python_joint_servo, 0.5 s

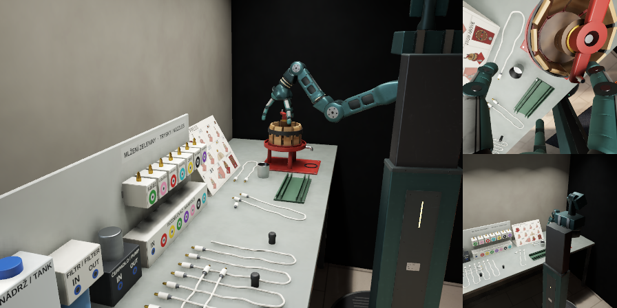R joints -61 57 82 16 -101 164, 326 511 272, 0 0 -100, -7 -100 0, 148, tips 0 -84 153, 76 44 151, -72 42 152. Torso joints 701. Base. Camera -1501 477 637, 95 14 -29, 15 -99 -1
arm.servo_j([-1.071, 0.991, 1.437, 0.275, -1.771, 2.862])
arm.gripper.move(0.148)
arm.move_thumb(0.000, -0.084, 0.153)
arm.move_index(0.076, 0.044, 0.151)
arm.move_middle(-0.072, 0.042, 0.152)
torso.move(0.701)
base.move(0.000, 0.000, 0.000)

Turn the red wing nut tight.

arm.servo_j([-1.095, 1.021, 1.357, 0.260, -1.719, 2.862])
arm.gripper.move(0.140)
arm.move_index(0.070, 0.040, 0.154)
arm.move_middle(-0.073, 0.042, 0.152)
